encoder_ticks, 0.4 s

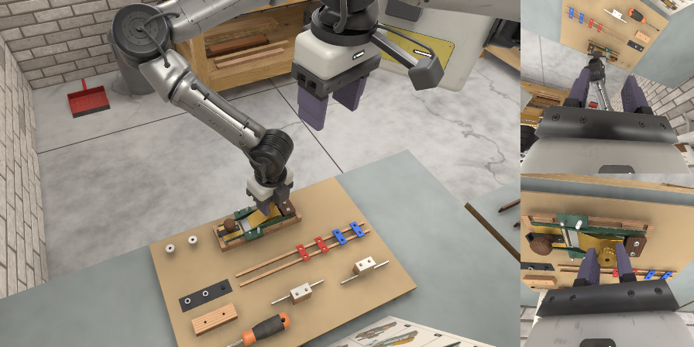R joints 82 31 -124 120 62 -62 -153, 359 -127 99, 1 0 -100, -94 34 -1, 28. L joints 118 17 -95 101 117 -89 -29, 439 -1 502, 0 0 -100, 93 -36 0, 52. Torso joints 463. Base. Camera 807 115 808, -56 -33 -76, -52 86 0
2984,2405,636,3412,2755,1343,313,28,3389,2246,963,3197,3374,1041,1716,52,463,0,0,2048

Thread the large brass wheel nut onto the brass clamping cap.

2977,2404,636,3403,2755,1351,306,22,3389,2247,963,3197,3374,1041,1716,52,463,0,0,2048
